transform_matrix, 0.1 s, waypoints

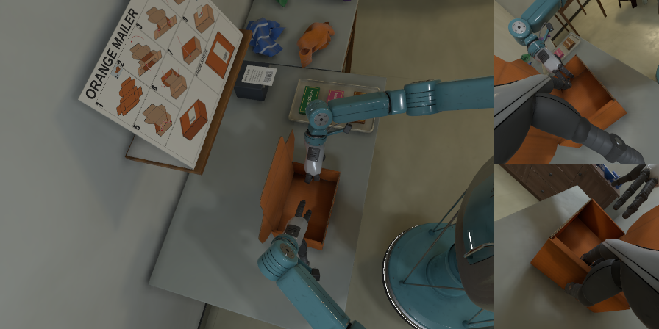R 547 -111 810, 0 -4 -100, 5 100 -4, 3, tips 16 38 122, 22 56 124, 2 57 122. L 542 127 897, 0 3 -100, 0 100 3, 96, tips 54 31 109, 25 -127 113, 4 -150 105. Base. Camera 437 335 1906, 28 -35 -89, -94 -28 -18
right matrix: -0.998 0.055 -0.004 0.547 0.055 0.998 -0.036 -0.111 0.002 -0.036 -0.999 0.810; gripper: 0.003; thumb: 0.016 0.038 0.122; index: 0.022 0.056 0.124; middle: 0.002 0.057 0.122
left matrix: -1.000 0.000 0.001 0.542 0.000 0.999 0.033 0.127 -0.001 0.033 -0.999 0.897; gripper: 0.096; thumb: 0.054 0.031 0.109; index: 0.025 -0.127 0.113; middle: 0.004 -0.150 0.105
base: 0.000 0.000 0.000

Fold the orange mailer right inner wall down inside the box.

right matrix: -0.999 0.054 0.000 0.547 0.054 0.998 -0.032 -0.111 -0.002 -0.032 -0.999 0.808; gripper: 0.021; thumb: 0.030 0.013 0.124; index: 0.024 0.066 0.124; middle: 0.001 0.065 0.120
left matrix: -1.000 0.006 0.003 0.542 0.006 0.999 0.033 0.127 -0.002 0.033 -0.999 0.897; thumb: 0.054 0.032 0.107; index: 0.025 -0.135 0.106; middle: 0.004 -0.153 0.103
